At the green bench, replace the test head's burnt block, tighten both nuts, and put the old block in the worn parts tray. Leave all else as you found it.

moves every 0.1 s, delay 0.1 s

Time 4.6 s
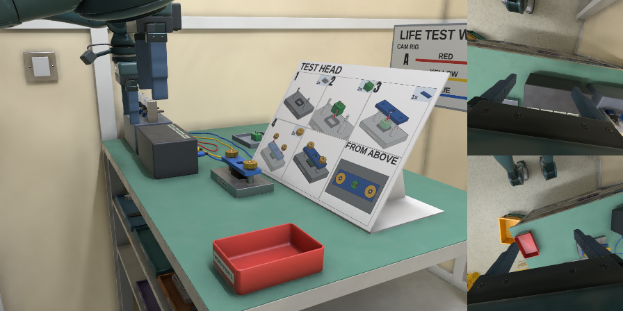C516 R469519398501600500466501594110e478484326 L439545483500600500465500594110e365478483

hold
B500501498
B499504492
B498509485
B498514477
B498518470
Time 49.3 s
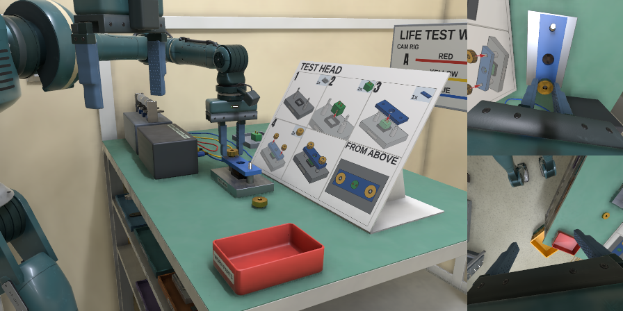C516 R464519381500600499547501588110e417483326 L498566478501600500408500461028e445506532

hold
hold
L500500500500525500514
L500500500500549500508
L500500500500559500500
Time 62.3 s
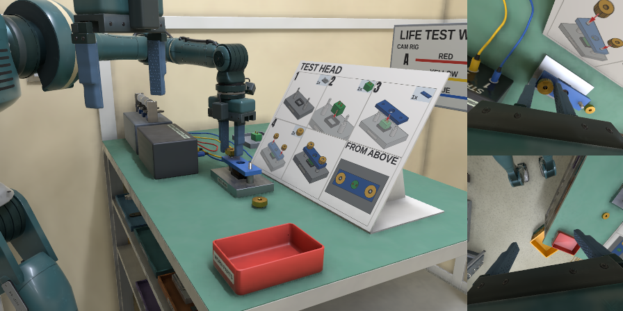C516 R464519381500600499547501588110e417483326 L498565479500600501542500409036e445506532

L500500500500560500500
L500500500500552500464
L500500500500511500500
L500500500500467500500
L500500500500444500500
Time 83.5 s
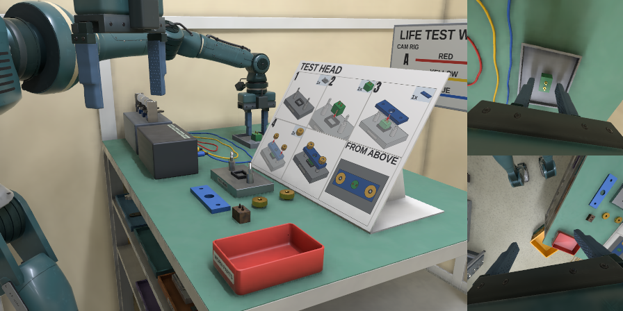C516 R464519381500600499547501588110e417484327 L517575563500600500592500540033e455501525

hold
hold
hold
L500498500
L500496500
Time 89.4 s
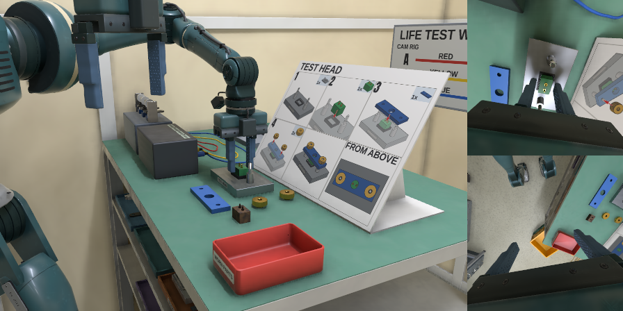C516 R464519381500600499547501588110e417484327 L503571468499600500591500541035e457491522

L499486499500501500533
L494485491
L487487481500500500500
L477491467
L469497457
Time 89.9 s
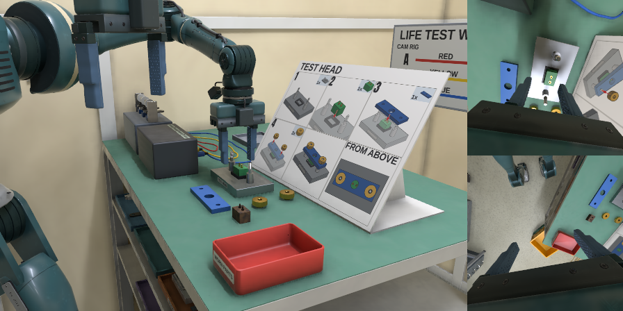C516 R464519381500600499547501588110e417484327 L499565462500600500591500540062e458487520

L469509457
L474521464e521491472
L483526477
L492525489
L498516497e506499490
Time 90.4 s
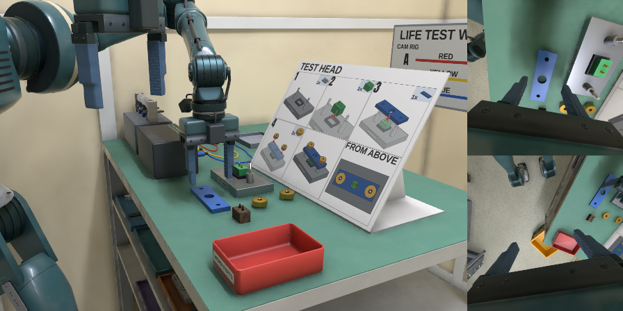C516 R464519381500600499547501588110e417484327 L486572445500600501591500540068e467483507

hold
L500500500
hold
hold
L501504499
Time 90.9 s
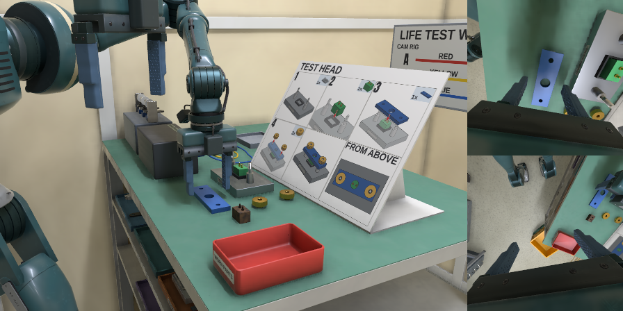C516 R464519381500600499547501588110e417484327 L485575444500600500591500540068e468482506

L501508498e505497492
L501510498e505495489
L500509499500500500460e504495491
L500507500500500500460
L500504501500500500460
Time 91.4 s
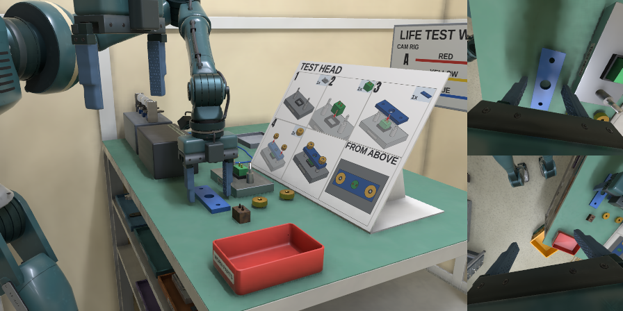C516 R464519381500600499547501588110e417483327 L486579444499600500591500540060e470481502

L500503500500500500460
L500501500500500500460
L500500500500500500460
hold
hold
hold
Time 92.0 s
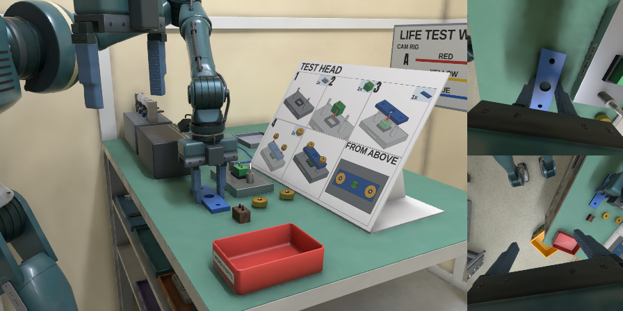C516 R464519381500600499547501588110e417484327 L486580444499600500591500541039e470481502

hold
L500496500
L500491501
L504483506
L509476514
L518470526
L524467536
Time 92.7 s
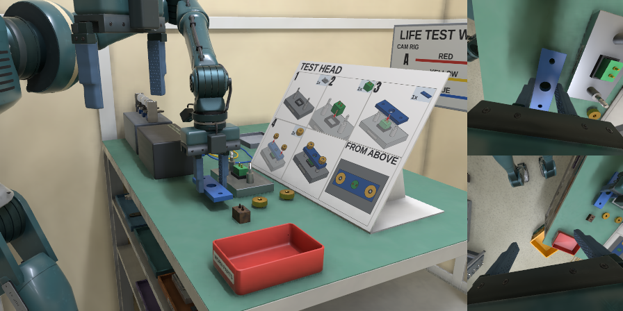C516 R464519381500600499547501588110e417484327 L488572448500600500591500540039e464480511

L526471541
L526477539
L521489531
L515500522
L508505511
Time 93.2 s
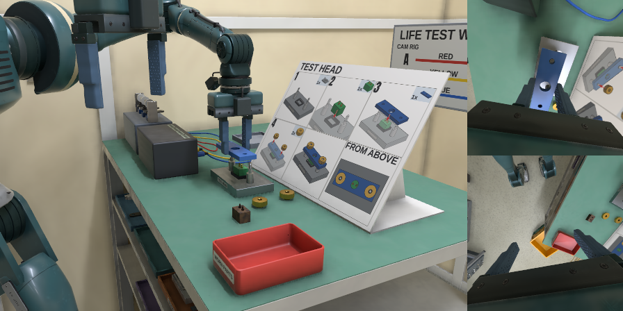C516 R464519381500600499547501588110e417484327 L501560466499600500591501541039e455486522

L503505503
hold
hold
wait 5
L500500500
L500501499
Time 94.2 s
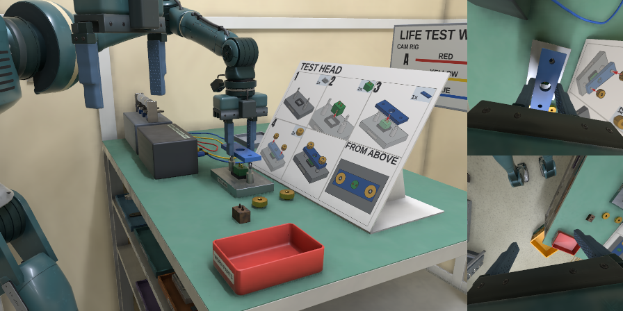C516 R464519381500600499547501588110e417484327 L502562468499600500591500541039e455486522

L500503499
L500504499
L500505500
L500506500
L500506500
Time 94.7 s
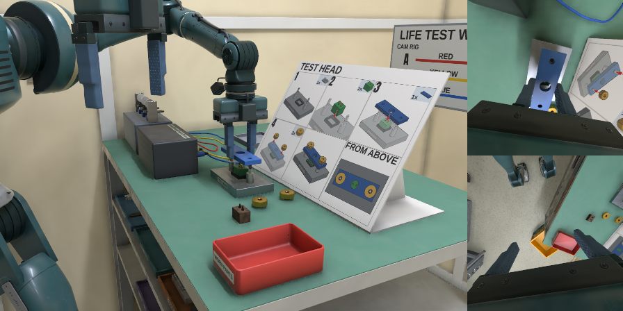C516 R464519381500600499547501588110e417484327 L502564468499600500591500541039e456486521

L500505500
L500505500
L500506500
L500506500
L500506500
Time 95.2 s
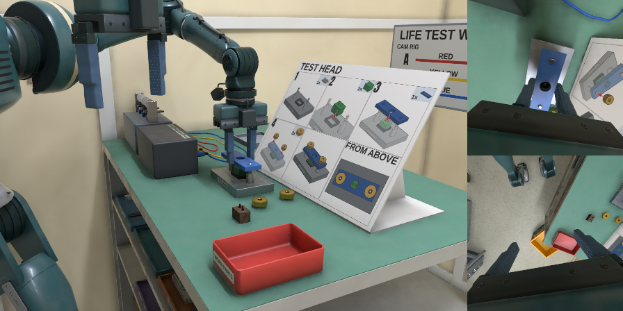C516 R464519381500600499547501588110e417484327 L502568468499600501591500541039e457486521

L500505500
L500504500
L500503500
hold
hold
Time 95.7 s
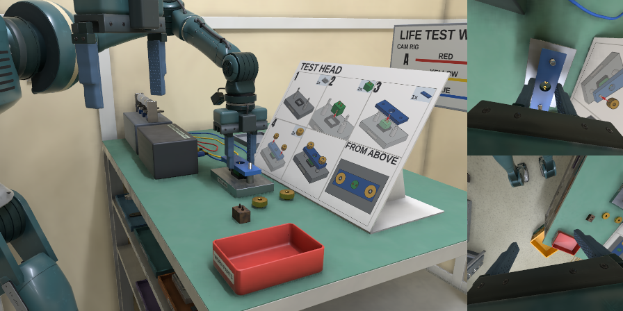C516 R464519381500600499547501588110e417484327 L502570468499600500591500541039e458486520

L500500500500500500514
hold
hold
hold
hold
L500496500
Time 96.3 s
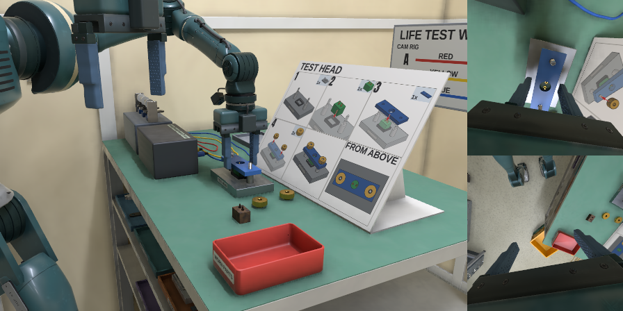C516 R464519381500600499547501588110e417484327 L502570468499600500591500541053e458486520

L500492500
L500486500
L500481500500499500493
L503481498500493500500
L507484494500485500500
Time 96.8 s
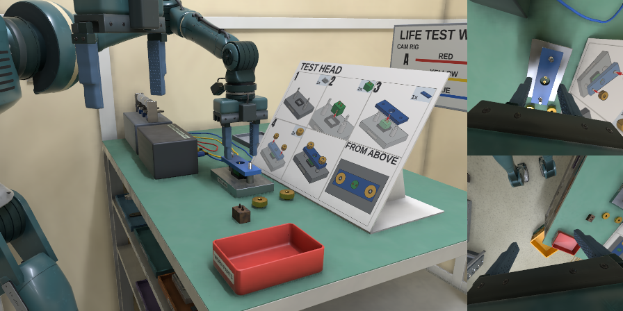C516 R464519381500600499547501588110e417484327 L503562467500600500590500544046e456485521

L514492488500471500500
L519501482500457500500e518485475
L522509479500450500500
L523512478500448500500
L523515479500447500500
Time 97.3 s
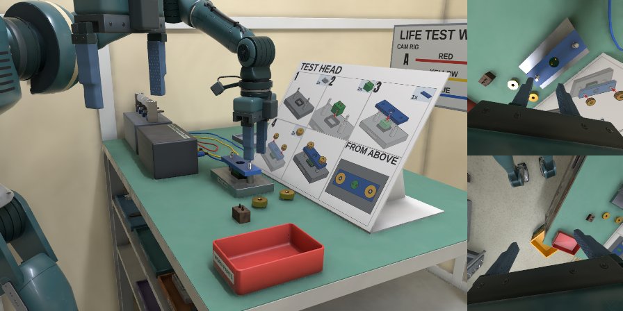C516 R464519381500600499547501588110e417484327 L512563458499600500534500594046e465477507

L523517479499447499500
L523517479499448499500
L523517479500450499500
L519515483500459500500
L513512488500470500500
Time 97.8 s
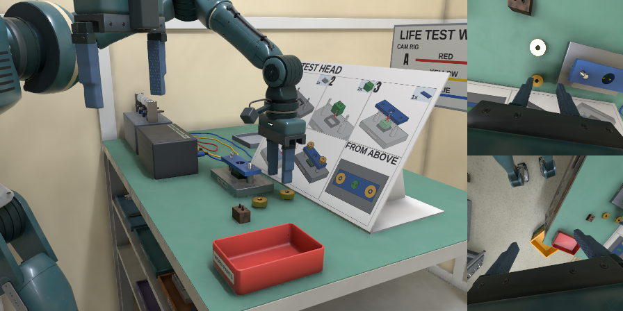C516 R464519381500600499547501588110e417484327 L524572447499600500447500585046e475478488

L508506493500483499500
L503502497500493499500
L500500500
hold
hold
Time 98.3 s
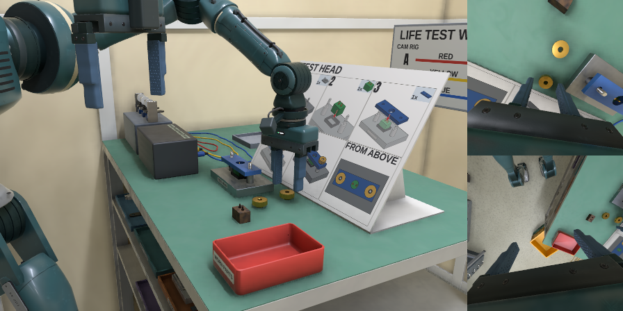C516 R464519381500600499547501588110e417484327 L526573445500600500434500575046e476479485

L500502501500514500511
L500504502500527500500
L499505502500534500500
L499506502500534500500
L500509501500522500500
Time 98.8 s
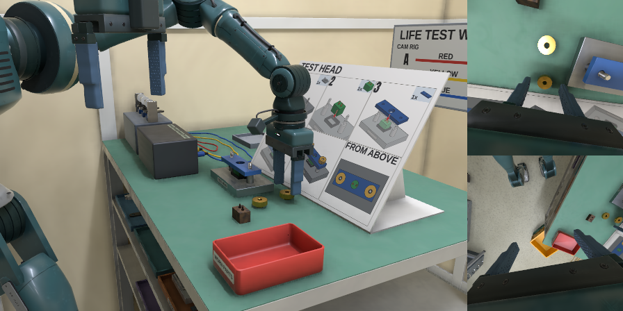C516 R464519381500600499547501588110e417484327 L526575445500600500474500596057e477482487

L501511501500508500460
L500509499499501500460
L499506499500500500460
L500503500500500500460
L500501500500500500465
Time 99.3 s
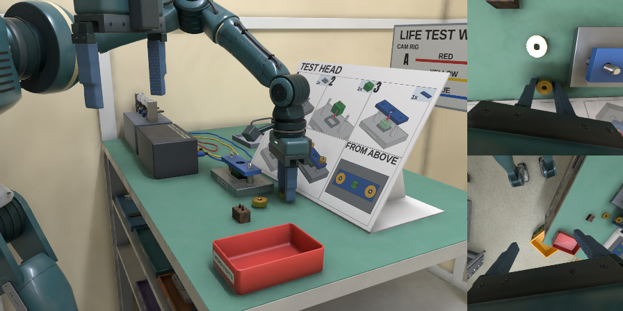C516 R464519381500600499547501588110e417484327 L526579445500600500481500598028e477484487

hold
hold
L500497500
L500491501500499500500
L498482503500495500500
L494476506500489500500
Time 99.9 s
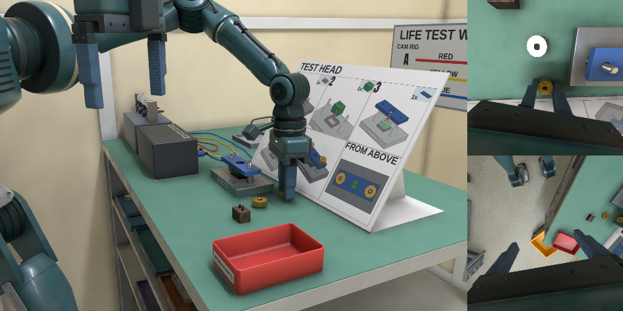C516 R464519381500600499547501588110e417484327 L525576446500600500478500598028e476482488

L486471515500475500500
L478471525500461500500
L472476531500453501500
L470482534500449501500
L470488535500446501500e471483530
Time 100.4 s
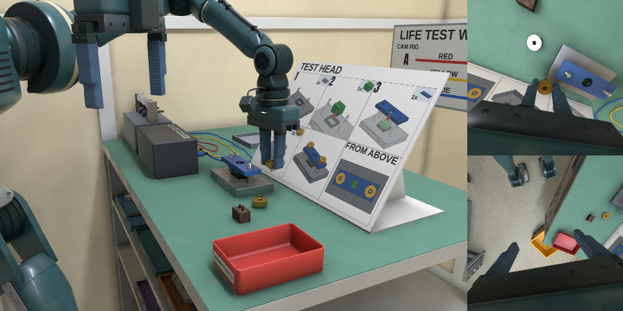C516 R464519381500600499547501588110e417484327 L514562459500600499420501560028e465472504

L470492534500446501500
L471494534501448501500
L473497533501451501500
L478501526501460500500
L484504519501471500500e485489505
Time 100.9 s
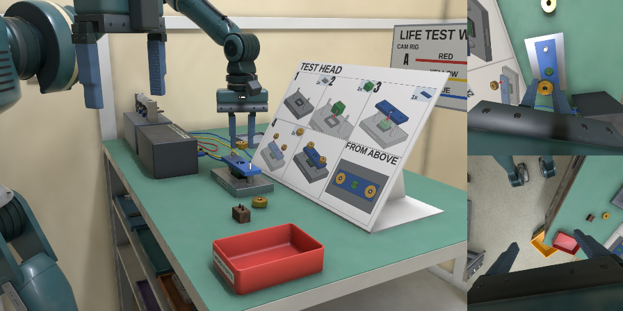C516 R464519381500600499547501588110e417484327 L501560475500600499402500480028e450466516

L492504510501485500500e494493500
L497504504e499498499
L500503501
hold
hold
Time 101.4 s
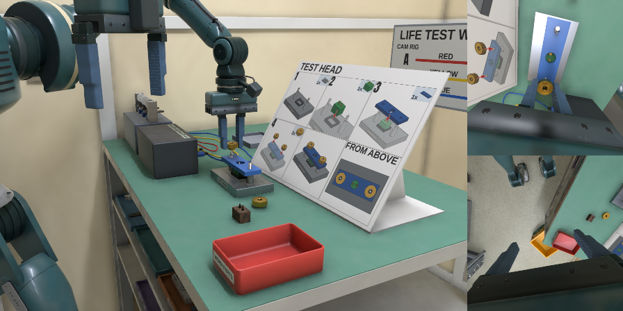C516 R464519381500600499547501588110e417484327 L498562479501600500408501462028e449464516

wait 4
L500500499
L499501498
L499502499
L500504500
L500505500
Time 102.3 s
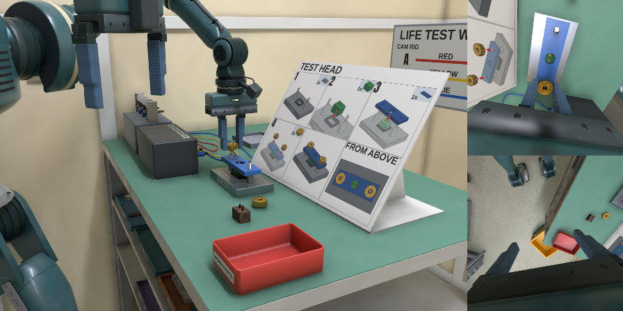C516 R464519381500600499547501588110e417484327 L498563478501600500408501462028e449464516

L500506500
L500505500499500500500
L500505500
L500504500
hold
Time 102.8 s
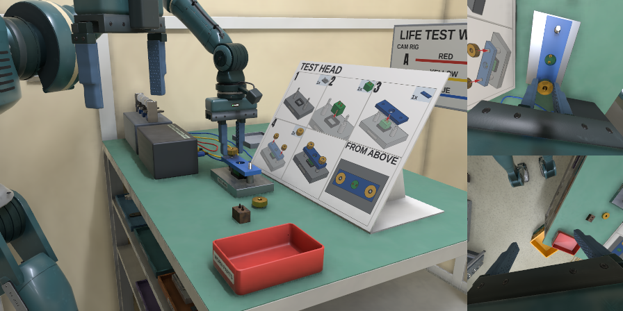C516 R464519381500600499547501588110e417484327 L498565478501600499408500462028e450466516

hold
L499502500500524500500
L499502500500548500500
L499502500500558500500e498514511
L499502500500559500500
L499502500500560500500
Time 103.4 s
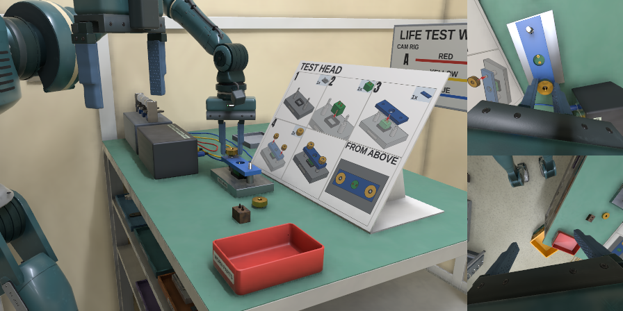C516 R464519381500600499547501588110e417484327 L498565478500600499407500537028e449472521

L499502500500560500500
L499502500500560500500e498512507
L499502500500560500500e498511506
L499502500500559500500e498512507
L499502500500559500500e498512507
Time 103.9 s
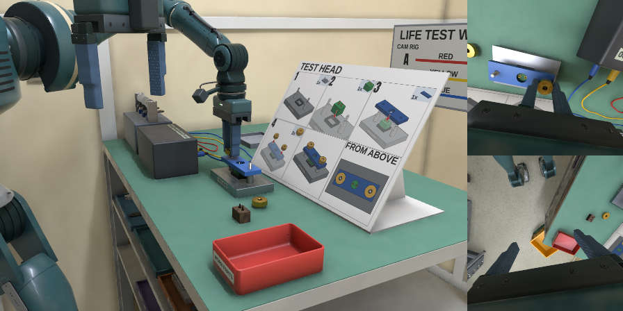C516 R464519381500600499547501588110e417484327 L497565478499600500479500598028e448479525

L500502500500560500500e498511506
L500502500500560500500e498511505
L500502500500560500500e498510505
L500502500500560500500e499510504
L500502500500560500500e499509504
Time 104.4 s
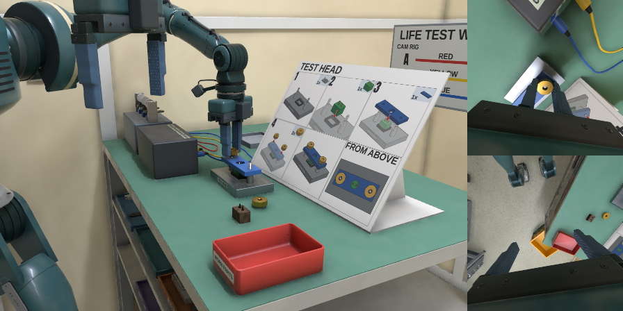C516 R464519381500600499547501588110e417484327 L497565479500600500577500564028e447484528

L500502500500559500500e499509504
L500502500500560500500e499509503
L500502500500560500500e499508503
L500502500500560500500e499508502
L500502500500560500500e499507502
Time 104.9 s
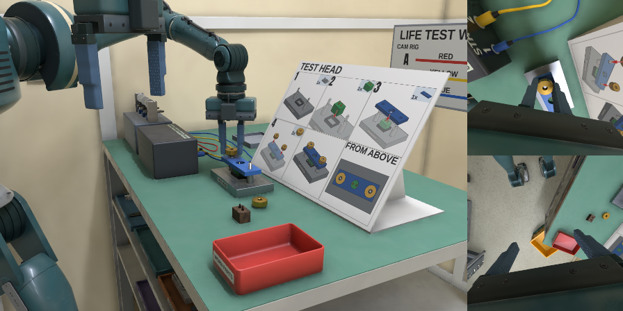C516 R464519381500600499547501588110e417484327 L498565479500600501592500461028e447488529

L499502500500559500500e499507502
L499502500500559500500e500506502
L499502500500560500500e500507502
L499502500500556500500e500506501
L499502500500535500500e500504500
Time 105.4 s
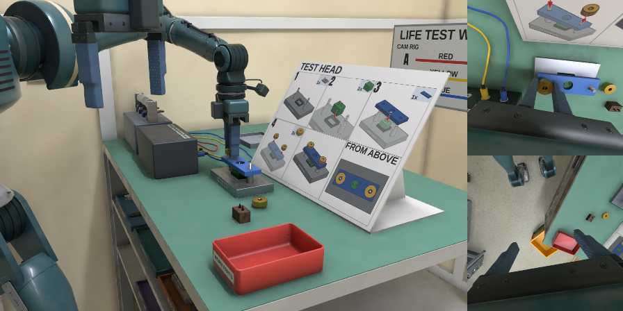C516 R464519381500600499547501588110e417484326 L498565479501600500499500400028e446491530

L499502500500514500500e500502500
Le500501500
hold
L500500500
hold
hold
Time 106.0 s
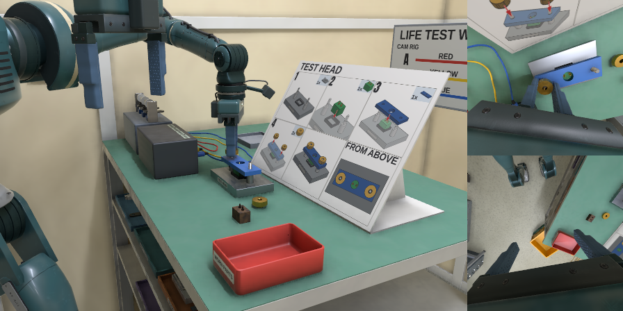C516 R464519381500600499547501588110e417484327 L498565479501600500487500401028e446491530

hold
L499501500500475501514
L499502500500450501508
L499501500500441500500e500494499
L500500500500440500500e500491498
L500500500500440500500
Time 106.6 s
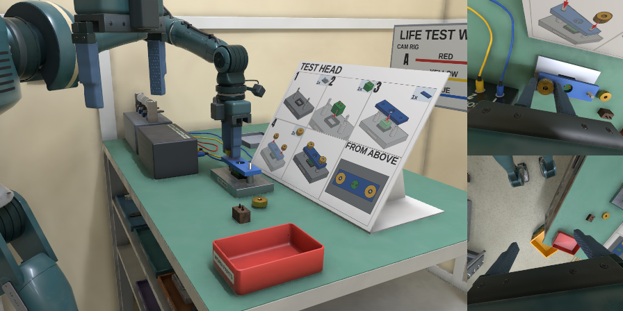C516 R464519381500600499547501588110e417484327 L498566479500600500570500429036e447489530

L500500500500440500500
L500499500500440500500
L500500500500439500500e502492497
L500500500500440500500e502490497
L500500500500440500500e501491497
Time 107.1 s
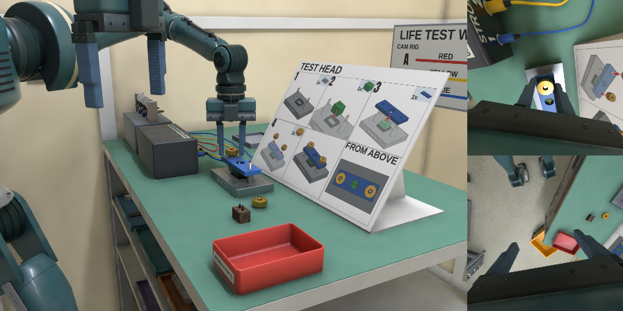C516 R464519381500600499547501588110e417483327 L498566479500600500598500521036e447486528

L499500500500440501500e501492497
L499500500500440501500e501492496
L501499500500440500500e501491496
L500500500500440500500e501491496
L500500500500440500500e501489496
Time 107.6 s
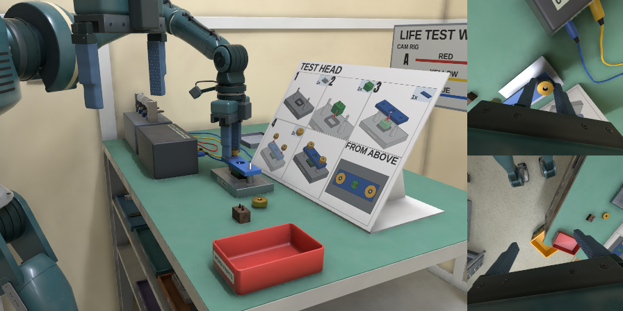C516 R464519381500600499547501588110e417484327 L497566478499600500525500597036e448481526

L500500500500440500500e501489495
L500500500500440500500e501488494
L500500500500440500500e501488494
L500500500500440500500e502487493
L500500500500439500500e502486492
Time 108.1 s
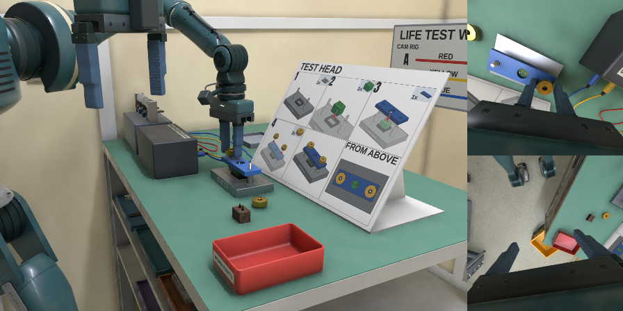C516 R464519381500600499547501588110e417484327 L497566478500600499424500565036e449475523

L500500500500440500500e502486491
L500500499500440500500e502485490
L500500500500440500500e503484488
L500500500500448500464
L500500500500489500500
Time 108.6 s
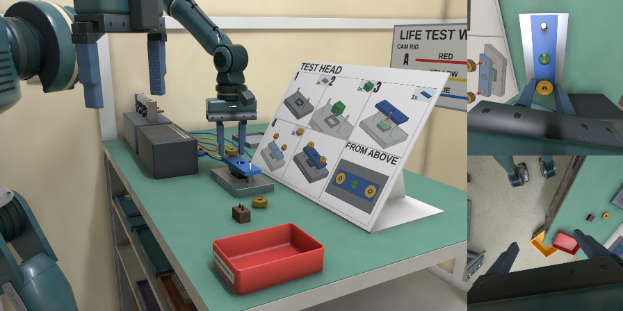C516 R464519381500600499547501588110e417484327 L498566478500600500407500464033e450467517

L500500500500534500500
L499500500500556500500
L499500500500560500500e496515511
L499500500500561500500e497513510
L499500500500561500500e497514510
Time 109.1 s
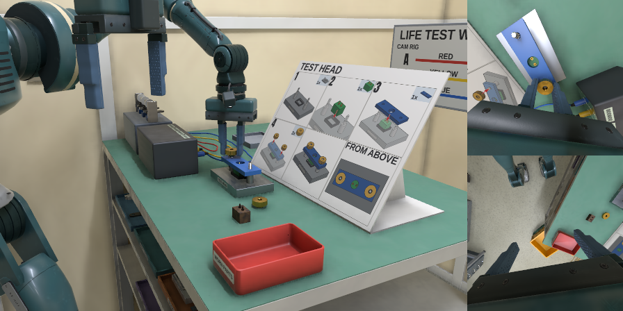C516 R464519381500600499547501588110e417484327 L498566478500600500419500559028e449474522

L499500500500560500500e497513509
L499500500500560500500e497513507
L499500500500560500500e498512507
L499500500500561500500e498512506
L499500500500560500500e499511505
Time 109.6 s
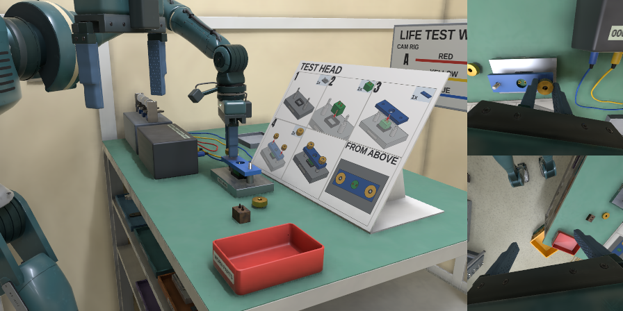C516 R464519381500600499547501588110e417484327 L497566478500600500517500599028e448480526

L499500500500560500500e498511505
L499500500500560500500e499509504
L499500500500560500500e499509503
L499500500500560500500e499509503
L499500500500561500500e499508503
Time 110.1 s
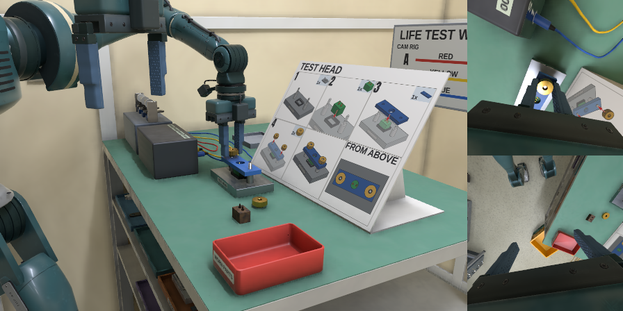C516 R464519381500600499547501588110e417484327 L497566479500600500592500539028e447485528

L499500500500560500500e499507503
L499500500500560500500e499507502
L499500500500560500500e499507502
L499500500500560500500e499506502
L499500500500560500500e499506502
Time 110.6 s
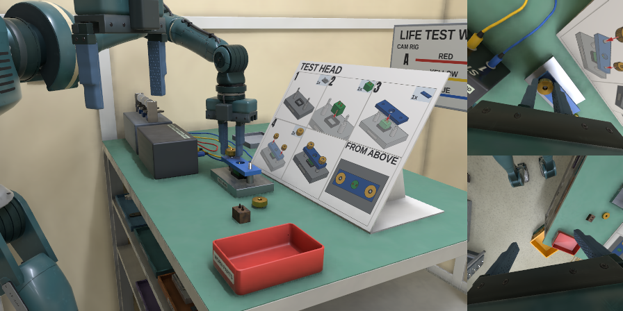C516 R464519381500600499547501588110e417484327 L498566479500600500568500427028e447489529

L499500500500561500500e499506502
L499500500500561500500e499505502
L499500500500556500500e500504501
L499500500500535500500
L499500500500513500500
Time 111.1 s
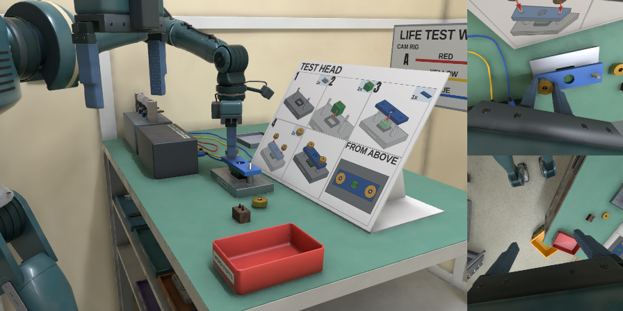C516 R464519381500600499547501588110e417484327 L498566479500600500490500401028e447492530

hold
hold
L500500500500475500515
L500500500500451500507
L500500500500440500500e500494499
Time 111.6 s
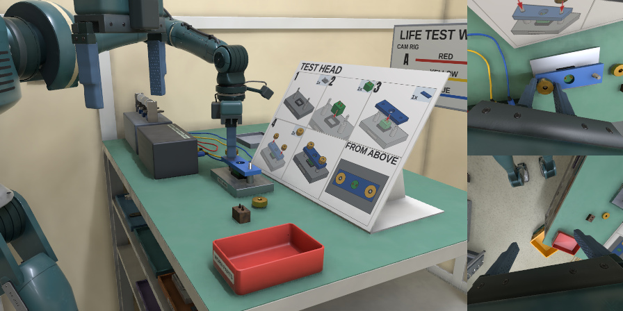C516 R464519381500600499547501588110e417484327 L498566479500600500533500405035e447492530

L500500500500439500500e501492498
L500500500500440500500e501493498
L500500500500440500500e501494498
L500500500500440500500e501494498
L500500500500440500500e501494498
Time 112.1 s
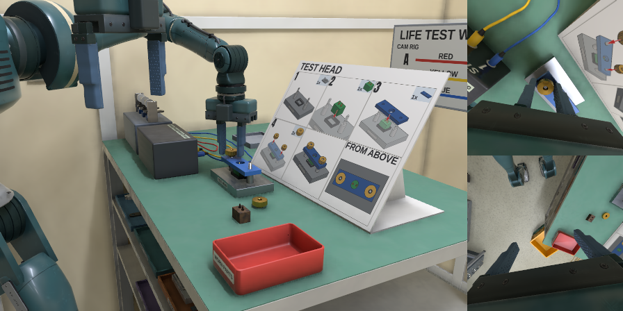C516 R464519381500600499547501588110e417483326 L498566479500600500599500487035e447488529

L500500500500440500500e501493497
L500500500500440500500e501493497
L500500500500440500500e501492497
L500500500500440501500e501492497
L500500500500440500500e501492496
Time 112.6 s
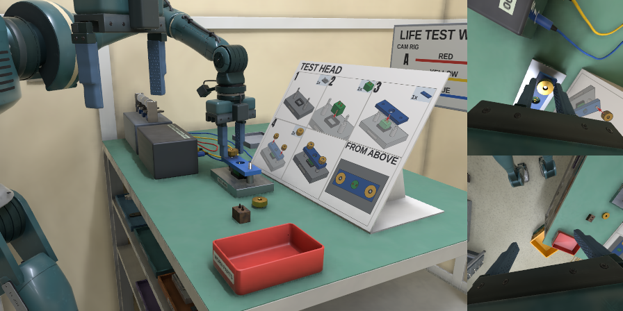C516 R464519381500600499547501588110e417484327 L497566479499600500564500577035e448484527

L500500499500440500500e501491496
L499500500500440500500e501490496
L500500500499440500500e501489496
L500500500499439500500
L501500500500439500500
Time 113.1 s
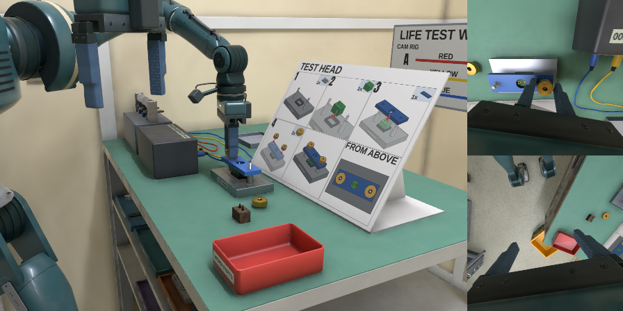C516 R464519381500600499547501588110e417484327 L497566478500600499449501586035e448478525

L500500500500440500500
L500499500500440500500e502486491
L500499500500440500500e503484490
L500500500500440500500e503485489
L500500500500440500500e503485489
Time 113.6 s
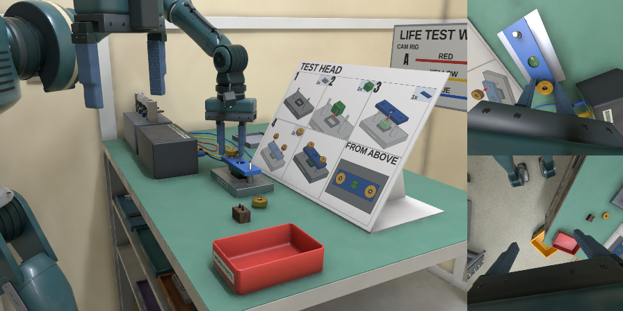C516 R464519381500600499547501588110e417484327 L498566478501600499400501504035e449471520

L500500500500448500464e502487490
L500499500500489500500e500497498
L500500500500534500500e498510508
L500500499499556500500e497515512
L499500499499561500500e497515511
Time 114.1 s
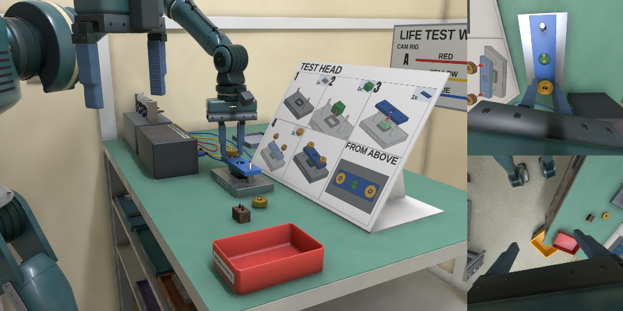C516 R464519382500600499547501588110e417484327 L498566478501600499400501507028e449472521

L499500499500561500500
L499500500500560500500
L499500500500560500500
L499501499500560500500e499511506
L499500500500560500500e499510505
